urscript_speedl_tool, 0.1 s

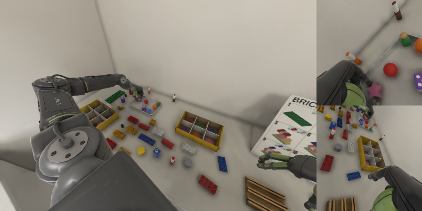R 367 377 72, -1 100 1, -45 -1 89, 96, tips 15 -12 123, 23 101 126, 6 106 125, -10 41 66, -21 39 60. L -143 506 611, 0 100 -1, -69 -1 -72, 14, tips 15 -26 124, 15 -66 126, 7 -43 68, -10 -40 60, -21 -39 55. Base. Head 43 43. Camera 527, 0 69 73, 100 0 0

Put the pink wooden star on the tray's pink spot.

speedl(in_tool([0.000, 0.000, 0.000, 0.00, 0.00, 0.00]), a=5) # right
rq_move(0) # right
set_thumb([0.000, 0.000, 0.000]) # right
set_index([0.000, 0.000, 0.000]) # right
set_middle([0.000, 0.000, 0.000]) # right
set_ring([0.000, 0.000, 0.000]) # right
set_little([0.000, 0.000, 0.000]) # right
speedl(in_tool([0.003, -0.003, -0.063, 0.00, 0.00, 0.00]), a=5) # left
rq_move(254) # left
set_thumb([0.000, 0.000, 0.000]) # left
set_index([0.000, 0.000, 0.000]) # left
set_middle([0.000, 0.000, 0.000]) # left
set_ring([0.000, 0.000, 0.000]) # left
set_little([0.000, 0.000, 0.000]) # left
set_base([0.000, 0.000, 0.00])
set_head([0.00, 0.00])
